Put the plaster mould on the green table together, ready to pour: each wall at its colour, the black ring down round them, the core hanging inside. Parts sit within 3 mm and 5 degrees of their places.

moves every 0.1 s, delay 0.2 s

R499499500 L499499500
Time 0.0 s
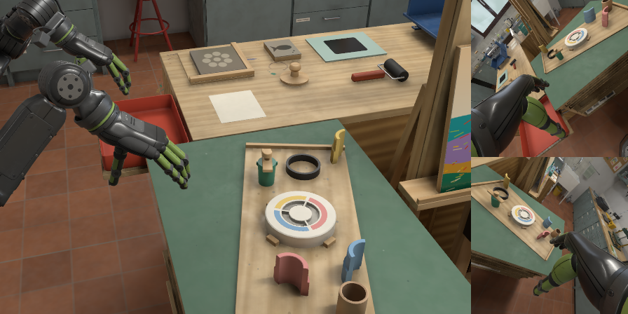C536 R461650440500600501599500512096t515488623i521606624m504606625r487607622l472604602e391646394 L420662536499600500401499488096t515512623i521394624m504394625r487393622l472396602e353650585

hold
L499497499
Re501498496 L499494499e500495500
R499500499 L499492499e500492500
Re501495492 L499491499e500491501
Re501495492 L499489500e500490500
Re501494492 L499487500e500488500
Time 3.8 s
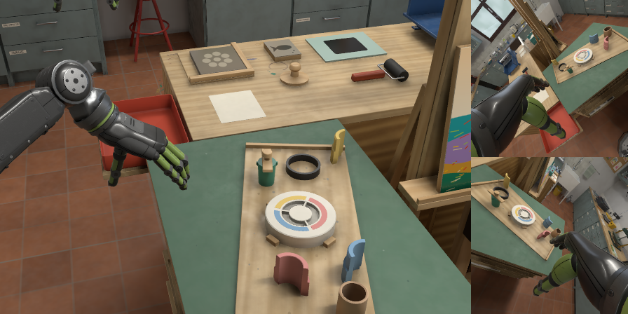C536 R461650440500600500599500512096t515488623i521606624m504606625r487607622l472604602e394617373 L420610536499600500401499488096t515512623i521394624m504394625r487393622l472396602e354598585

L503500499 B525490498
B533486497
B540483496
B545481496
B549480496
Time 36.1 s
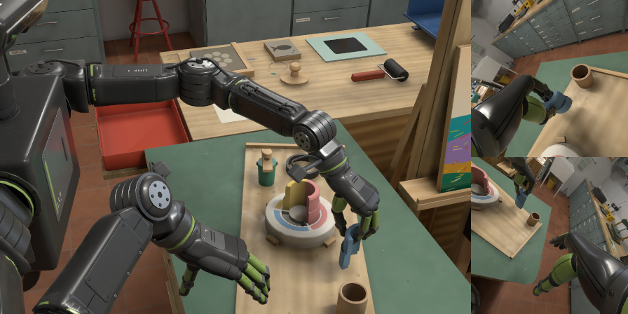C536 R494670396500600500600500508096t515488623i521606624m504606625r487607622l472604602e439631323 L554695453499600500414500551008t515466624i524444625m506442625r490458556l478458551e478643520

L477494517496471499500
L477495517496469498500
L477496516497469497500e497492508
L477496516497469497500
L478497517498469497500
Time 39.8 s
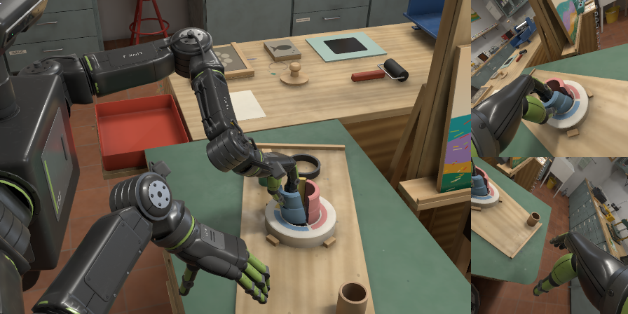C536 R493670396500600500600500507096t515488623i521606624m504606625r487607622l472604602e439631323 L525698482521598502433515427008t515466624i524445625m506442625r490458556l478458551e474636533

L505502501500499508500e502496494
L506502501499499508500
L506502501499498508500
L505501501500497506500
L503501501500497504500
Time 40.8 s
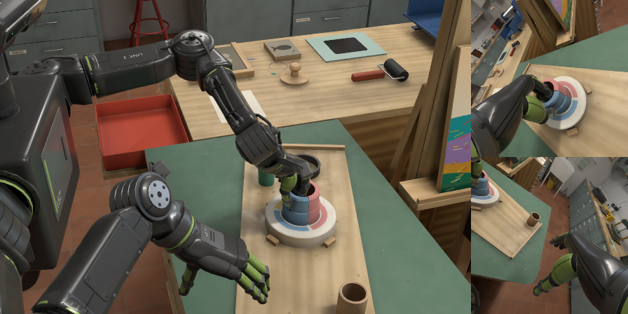C536 R493670396500600500600500508096t515488623i521606624m504606625r487607622l472604602e439630323 L529700483501600500433501426008t515466624i524444625m506442625r490458556l478458551e475636529

L499500501500499500500t501490497i499506498m500504498
L499499501t500501500i500501500m500501500
L499499501500500500500t500502500i500498500m500498500
L499497501t500504500i500496500m500496500
L499492501t500509500i501487500m500489500r500501502l500501501
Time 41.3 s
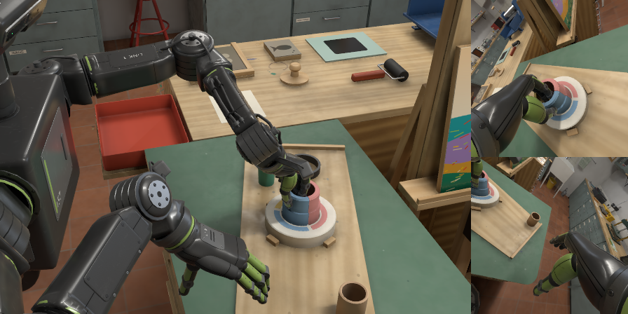C536 R493670396500600500600500508096t515488623i521606624m504606625r487607622l472604602e439630323 L529700483501600500434501425010t515468624i524444625m506442625r490458556l478458551e475636529

L499485501t500510500i500486500m500487500r500503503l500501504
L498480501t500506500m500492500r500501506l500501503
L498478501i499496500r500501504l501501505
L499485501
Lr500500502l501501504
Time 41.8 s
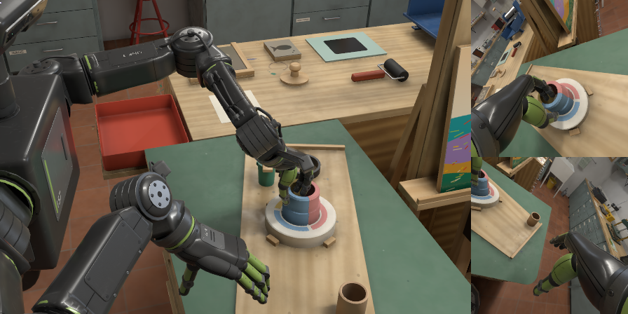C536 R493670396500600500600500508096t515488623i521606624m504606625r487607622l472604602e439630323 L529695483501600500433501425034t515477624i524429625m506428625r490460560l478460554e475634530

Lr500500502l500500502
Lr500500502
Lr500500502l500500501
Lr500500502
L499495503500501500500t500512500i500488500m500488500
L500490508500502500500t500524500i500476500m500476500
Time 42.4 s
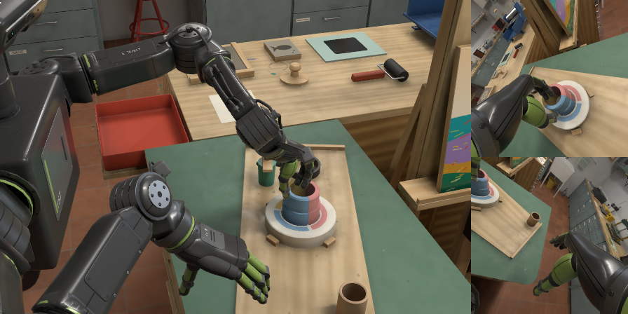C536 R494670396500600500600500507096t515488623i521606624m504606625r487607622l472604602e439630323 L529691483501600500433501425034t515478624i524428625m506428625r490460565l478461559e475632530

L502487518500505500500t501531499i500469499m500470501
L505488530500510500500m500478500e487492528
L507492541500515500500t500512498e480494539
L509496549500519500500e474500546
L509501552500521500500e472507545
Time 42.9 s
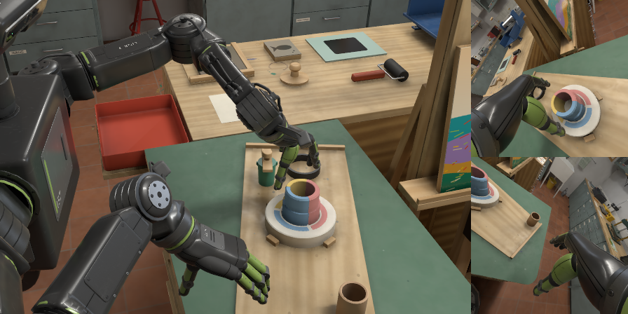C536 R493670396500600500600500507096t515488623i521606624m504606625r487607622l472604602e439630323 L531687492501600500425501434096t515510624i524395624m506396626r490460566l479461560e471630537

L510505552500522500500e470509542
L509510550500523500500e470509536
L509514550500522499500
L509519547500522499500
L509524545500521500500
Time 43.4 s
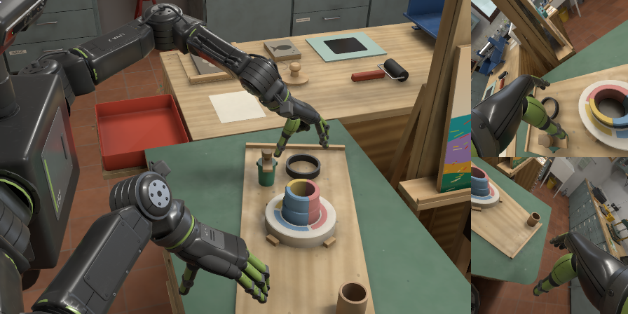C536 R493671396500600500600500508096t515488623i521606624m504606625r487607622l472604602e439631323 L537691522500600500404500472096t515513623i524394624m506394625r490460566l479461560e453634563

L507528537500519500500
L505528526500515499500
L502524515500510499500
L500518506
L499512502500502500500
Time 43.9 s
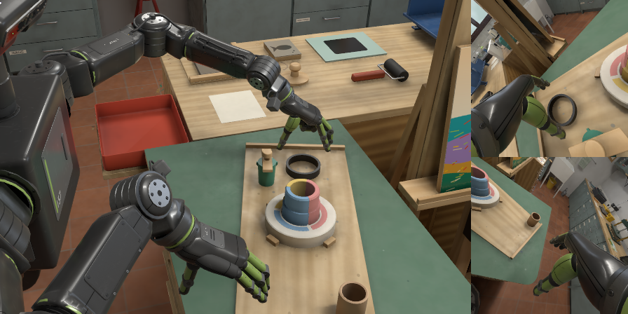C536 R494670397500600500600500507096t515488623i521606624m504606625r487607622l472604602e439631323 L541705539500600500400500503096t515513623i524394624m506394625r490460566l479461560e447642568

L499506500
L499502500
hold
L499500500
hold
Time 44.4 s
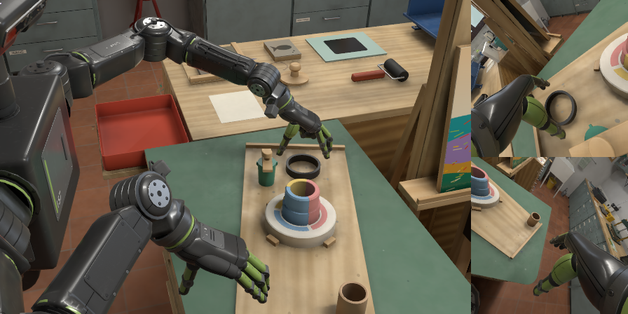C536 R493670396500600500600500508096t515488623i521606624m504606625r487607622l472604602e439631323 L541709539500600500400500505096t515513623i524394624m506394625r490460566l479461560e447644568

hold
hold
hold
L499498499
L499498498e502496499
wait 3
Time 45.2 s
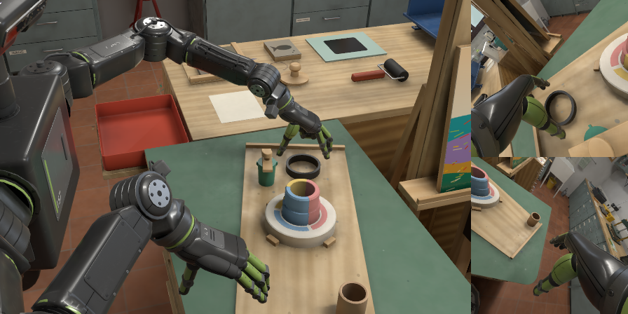C536 R493670396500600500600500508096t515488623i521606624m504606625r487607622l472604602e439631323 L541709539500600500400500504096t515513623i524394624m506394625r490460566l479461560e447643568

hold
L499505500501499500500
L500511500501499501500
L500515499
L500514500
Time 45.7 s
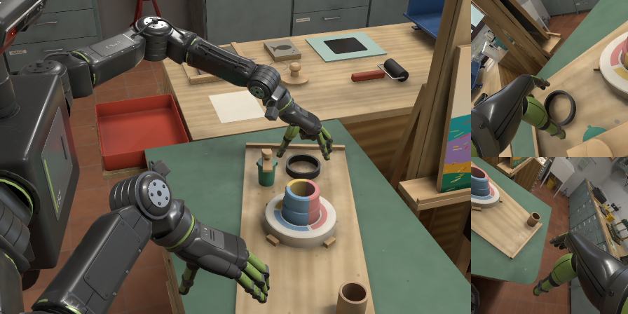C536 R493670396500600500600500508096t515488623i521606624m504606625r487607622l472604602e439631323 L541711539499600500400499504096t515513623i524394624m506394625r490460566l479461560e448644567

L499508500
hold
hold
hold
L499503501501500501500t500495501i500505501m500505500
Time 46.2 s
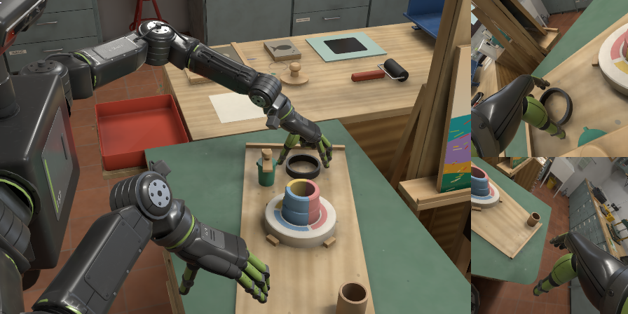C536 R493670396500600500600500508096t515488623i521606624m504606625r487607622l472604602e439631323 L541716539499600500400499504096t515513623i524394624m506394625r490460566l479461560e449646567

L499506501
L499506500t500493501i500506500m500505500
L499503500t500493501i500505500m500505500
Lt500494500i500505500m500505500
Lt500495500i500506500m500505500
Lt500501500i500501500m500501500
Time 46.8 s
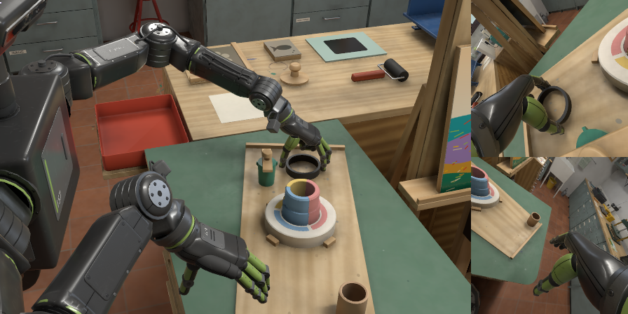C536 R493670396500600500600500507096t515488623i521606624m504606625r487607622l472604602e439631323 L541718539498600501400498504087t515504624i524403625m506402625r490460566l479461560e450647566

Lt500493501i500503501m500502500l500500499
Lt500484502i500506501m500505500r500500497l500500497
Lt501479501i499509501m500508500l501500497
L499497500t501481501i499510501m500509500r500500497
L499495500i499511501m500510500r500500497l501499498
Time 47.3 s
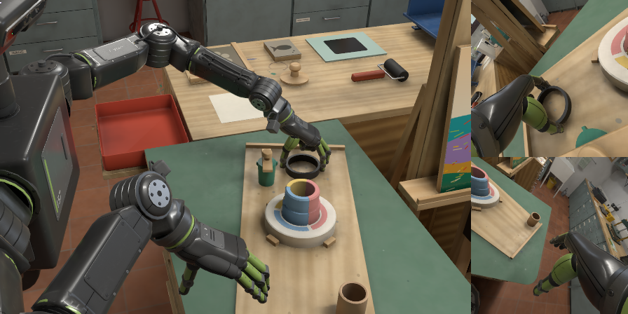C536 R493670396500600500600500508096t515488623i521606624m504606625r487607622l472604602e439631323 L541718539498600501400498504083t515502625i524404625m506403625r490460564l478461558e450647566

L499491499l501500498
L499488499r500500497l500500498
L499485500r500500497l500500498
L499483500
L499485500m500509500r500499498l500499498
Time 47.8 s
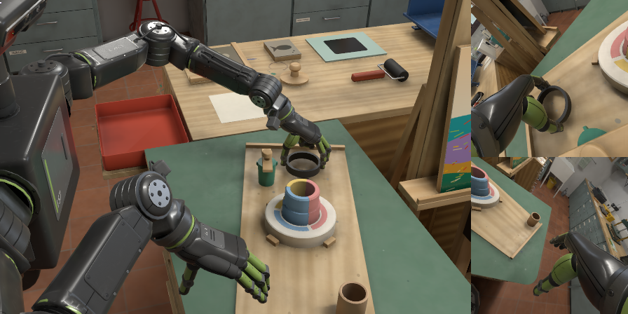C536 R493670396500600500600500508096t515488623i521606624m504606625r487607622l472604602e439631323 L541715539498600501400498504082t515501625i524404625m506404625r490460560l479460555e449646567

L499488500
L499493500
Lr499499499l500499499
hold
hold
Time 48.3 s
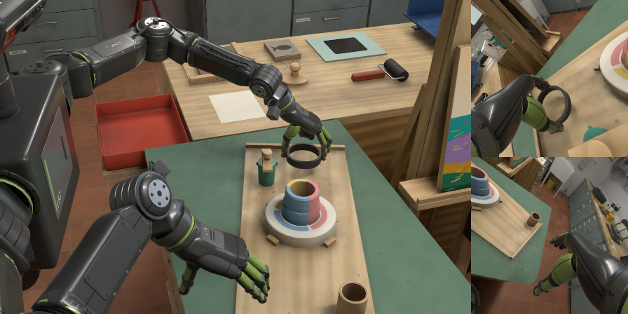C536 R493670396500600500600500508096t515488623i521606624m504606625r487607622l472604602e439631323 L541709539498600501400498504082t515501625i524404625m506404625r491459558l479459552e448643567

L499490499r500499499
L498481496e499490500
L497472488e501487499
L496467478e503486497
L495466464500501499500e506484494
L493470454
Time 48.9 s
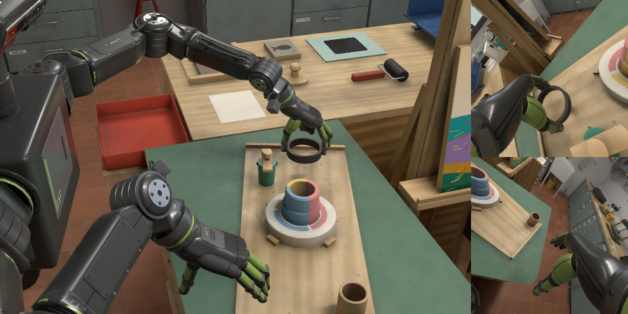C536 R493670397500600500600500508096t515488623i521606624m504606625r487607622l472604602e439630323 L540701536498600501400498504082t515501625i524404625m506404625r490458556l478458551e449639567

L492477448
L492482445
L491488444499500500500
L491491445499500499500e520490477
L492496453
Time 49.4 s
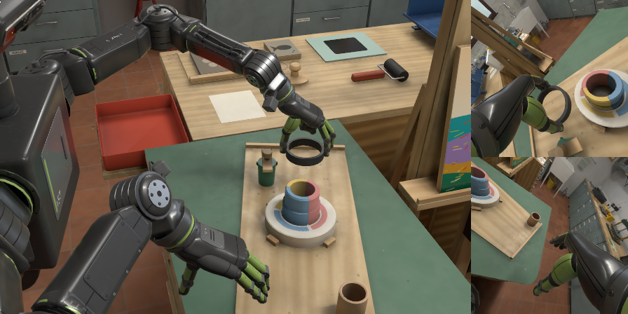C536 R493670396500600500600500507096t515488623i521606624m504606625r487607622l472604602e439630323 L538689513499600501400499504082t515501625i524404625m506404625r490458556l478458551e454633562

L494499463
L495502475
L497503485
L498503492
L498502497
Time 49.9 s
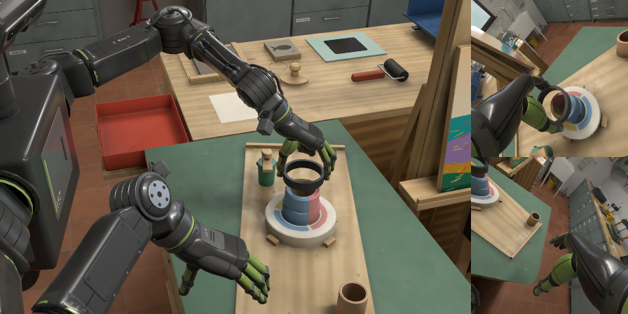C536 R493670396500600500600500507096t515488623i521606624m504606625r487607622l472604602e439630323 L535687490500600501400500504082t515501625i524404625m506404625r490458556l478458551e463631551

hold
L499500501
hold
hold
hold
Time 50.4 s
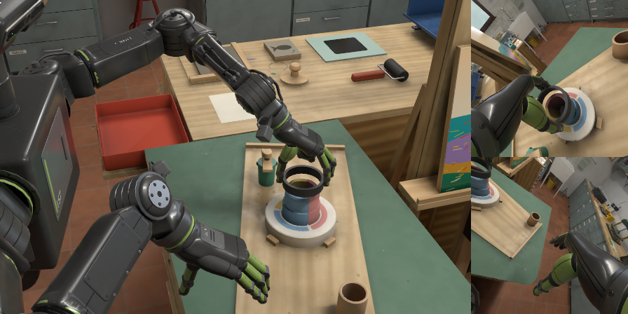C536 R493670396500600500600500508096t515488623i521606624m504606625r487607622l472604602e439631323 L534689487500600501400500504082t515501625i524404625m506404625r490458556l478458551e464631550

hold
hold
hold
L499499502
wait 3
L499501501
L499504501501500501500
L499506501
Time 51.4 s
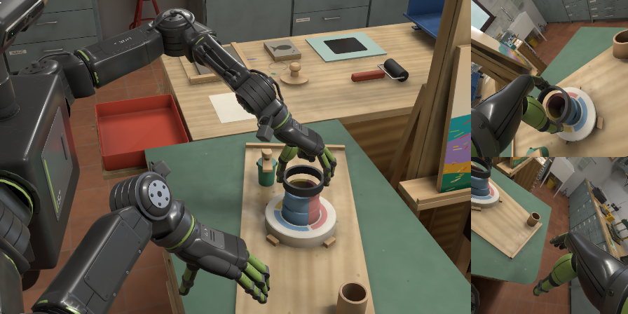C536 R493670396500600500600500508096t515488623i521606624m504606625r487607622l472604602e439631323 L534689488500600501400500504082t515501625i524404625m506404625r490458556l478458551e464632550

L499507501
L498509501
L498511501
L499514500
L499515500e502505498
